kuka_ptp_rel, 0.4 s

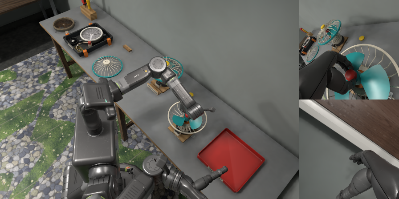R joints 13 132 27 131 -130 81 6, 400 -348 678, 99 3 12, 3 -100 2, 96, tips 15 -12 123, 21 106 124, 4 106 125, -13 107 122, -28 104 102. L joints 102 27 -113 90 81 -104 149, 494 219 171, 1 1 -100, -3 -100 -1, 23, tips 16 -27 124, 24 -65 125, 6 -66 125, -10 -40 61, -21 -40 55. Torso joints 327. Base. Camera 155 -478 1298, 9 59 -80, 99 -13 1

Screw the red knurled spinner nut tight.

R: PTP_REL {A1 0.25, A2 0.19, A3 0.25, A4 -0.51, A5 0.47, A6 -0.23, A7 -0.49}
L: PTP_REL {A1 5.01, A2 9.90, A3 -4.34, A4 17.38, A5 -16.92, A6 16.29, A7 -26.43}
L: GRIP(8.3)
L: SET_thumb({thumb_x 0.3, thumb_y -0.2, thumb_z -1.1})
L: SET_index({index_x 0.0, index_y 0.1, index_z -1.1})
L: SET_ring({ring_x 0.1, ring_y -0.9, ring_z -2.9})
L: SET_little({little_x -0.1, little_y -1.2, little_z -2.3})
SET_torso({t1 -3.4})
